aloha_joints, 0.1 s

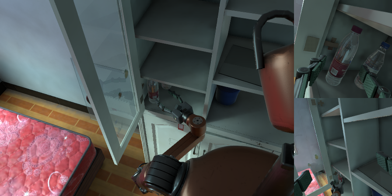R joints 41 49 17 141 -92 69 13, 363 -86 1579, 53 85 -7, 85 -52 11, 138. L joints 10 22 -27 93 -57 -86 -83, 570 451 1114, 53 83 -15, 85 -52 14, 79. Torso joints 633. Camera -264 126 2228, 56 29 -78, 37 -92 -8
[0.167, 0.389, -0.465, 1.616, -0.997, -1.499, -1.449, 0.57, 0.713, 0.860, 0.305, 2.461, -1.604, 1.198, 0.233, 1.00, 0.633]

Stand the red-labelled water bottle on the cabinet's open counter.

[0.234, 0.374, -0.484, 1.517, -0.995, -1.540, -1.546, 0.57, 0.712, 0.858, 0.305, 2.461, -1.603, 1.197, 0.231, 1.00, 0.633]
